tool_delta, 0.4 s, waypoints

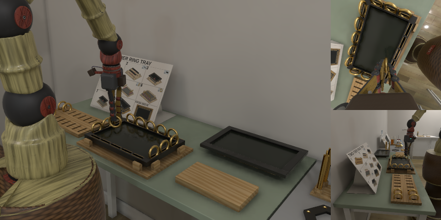R -183 502 1188, 1 100 6, -26 6 -96, 7. Base. Camera 635, 1 37 93, 100 -2 0

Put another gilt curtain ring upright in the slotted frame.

R610587503499504539493
